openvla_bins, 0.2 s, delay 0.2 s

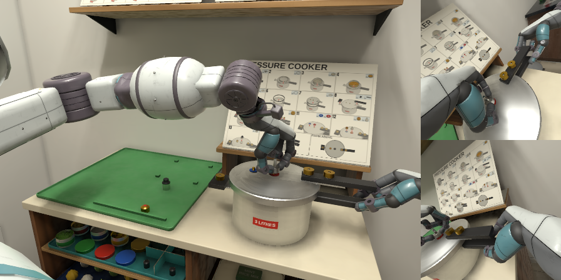R 359 144 670, -78 44 44, 33 -30 89, 11, tips 23 36 153, 23 80 154, 9 55 78. L 161 79 724, -2 95 32, -76 19 -62, 9, tips 25 -37 132, 28 -76 135, 9 -56 79. Base. Camera 455, 1 -95 -32

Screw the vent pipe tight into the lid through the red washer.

128 128 128 128 128 128 0 128 128 128 128 128 128 128 128 128 128 128 130 128 128 128 0 128 128 128 128 128 128 128 128 128 128 128 128
